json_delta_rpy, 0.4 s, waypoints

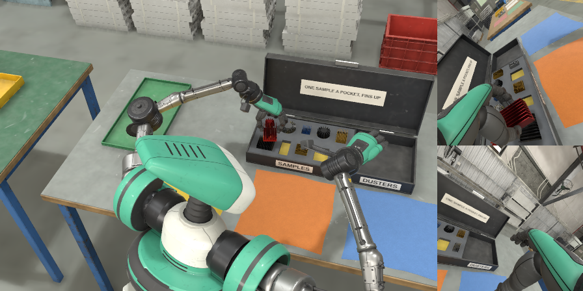R 499 -250 315, 43 0 -90, 90 0 43, 96, tips 15 -12 123, 21 106 124, 4 106 125, -13 107 122, -28 104 102. L 600 115 136, -1 1 -100, -59 80 2, 41, tips 15 -18 124, 24 -74 125, 7 -74 125, -10 -43 56, -22 -42 51. Base. Camera -368 -543 1253, 51 48 -71, 64 -77 -6

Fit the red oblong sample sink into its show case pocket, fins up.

{"right": {"position": {"x": -0.2, "y": 0.0, "z": 0.0}}, "left": {"position": {"x": 36.4, "y": -79.1, "z": -1.0}, "rotation": {"roll": -0.3, "pitch": -0.1, "yaw": -6.6}, "grip": 0.27, "thumb": {"thumb_x": 3.0, "thumb_y": -19.0, "thumb_z": -3.0}, "index": {"index_x": -0.9, "index_y": 9.5, "index_z": -1.9}, "middle": {"middle_x": -0.3, "middle_y": 9.6, "middle_z": -2.7}, "ring": {"ring_x": -0.1, "ring_y": -0.2, "ring_z": -0.1}, "little": {"little_x": 0.4, "little_y": 0.0, "little_z": -0.1}}}
